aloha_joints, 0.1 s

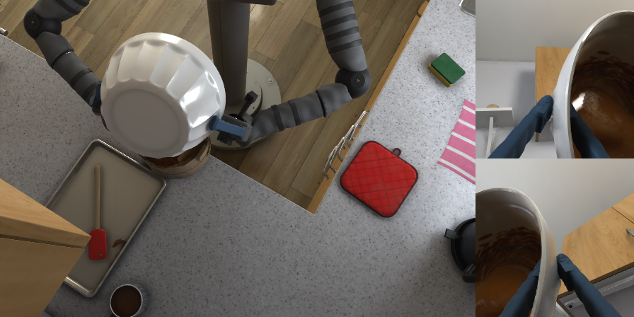R joints 59 50 -84 100 -77 -112 -12, 516 -228 1238, 11 17 98, 6 -98 16, 5. L joints 63 29 -87 95 -80 -90 -20, 563 24 1236, 27 -30 92, -38 -91 -19, 6. Camera 883 115 2120, -26 -2 -97, -10 100 0
[1.103, 0.499, -1.515, 1.650, -1.398, -1.567, -0.358, 0.05, 1.029, 0.872, -1.459, 1.737, -1.345, -1.962, -0.209, 0.04]

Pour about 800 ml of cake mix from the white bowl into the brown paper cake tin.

[1.110, 0.490, -1.510, 1.644, -1.421, -1.588, -0.323, 0.00, 1.045, 0.866, -1.455, 1.717, -1.382, -1.978, -0.179, 0.00]
